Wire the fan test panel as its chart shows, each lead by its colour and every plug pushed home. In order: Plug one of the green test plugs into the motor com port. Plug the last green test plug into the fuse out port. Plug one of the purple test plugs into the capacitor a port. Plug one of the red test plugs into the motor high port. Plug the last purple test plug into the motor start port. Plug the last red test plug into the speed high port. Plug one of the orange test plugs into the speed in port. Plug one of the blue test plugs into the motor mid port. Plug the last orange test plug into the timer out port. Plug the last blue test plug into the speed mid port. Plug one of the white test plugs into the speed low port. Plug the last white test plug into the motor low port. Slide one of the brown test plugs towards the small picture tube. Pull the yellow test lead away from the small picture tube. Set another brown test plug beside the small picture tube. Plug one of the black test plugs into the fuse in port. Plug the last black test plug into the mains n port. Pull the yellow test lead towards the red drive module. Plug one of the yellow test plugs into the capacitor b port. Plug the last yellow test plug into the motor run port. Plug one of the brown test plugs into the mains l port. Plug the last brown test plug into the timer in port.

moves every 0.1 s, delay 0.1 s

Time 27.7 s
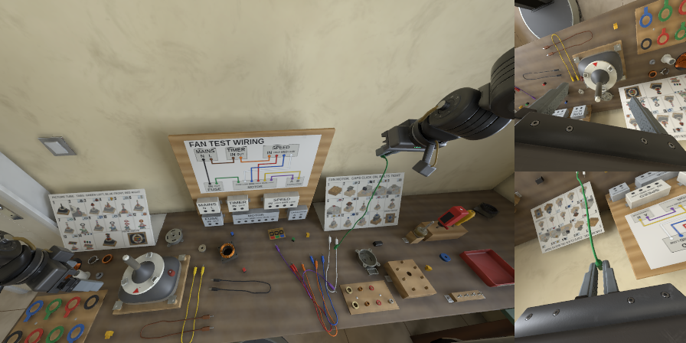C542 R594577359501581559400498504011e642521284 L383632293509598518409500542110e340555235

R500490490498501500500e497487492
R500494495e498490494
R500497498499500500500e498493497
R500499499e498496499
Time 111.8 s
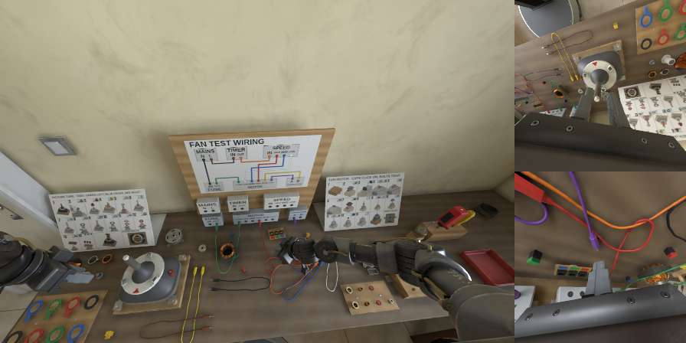C542 R523709344457582538434500425000e607620297 L383632293509598518409501541028e340556235

R501508500500500500517
R502502498
hold
hold
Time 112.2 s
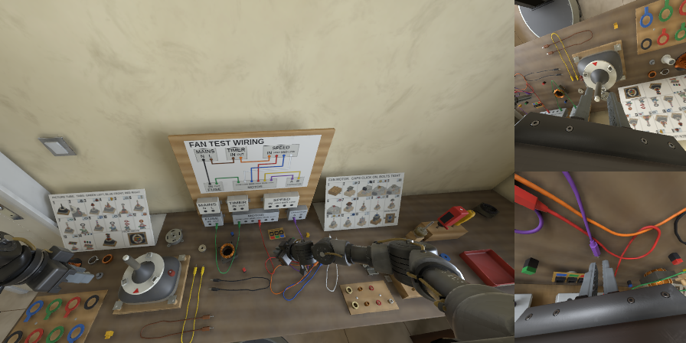C542 R523712344457582538434500425017e604622297 L383632294509598518409500541028e340556235

R501501499
R506505494
R511510490
R513509488
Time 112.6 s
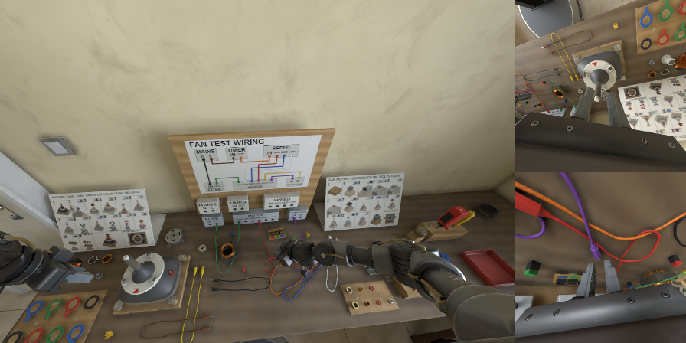C542 R525713343457582538434500425017e605622297 L383632293509598518409501541028e340556235

R512506490
R508503493
R504502496
R502502498
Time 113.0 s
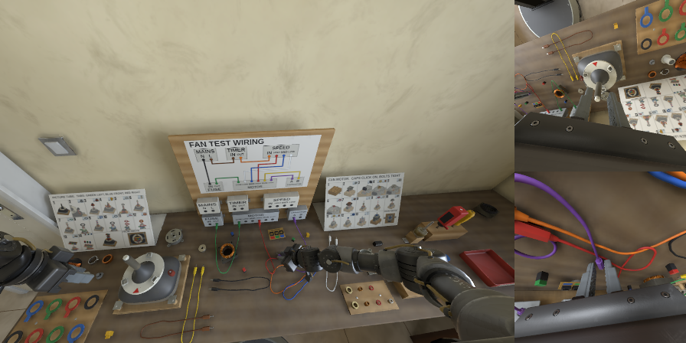C542 R528715340457582538434500425017e608623294 L383632294509598518409500541028e340556235

hold
hold
R501502499500500499483
hold
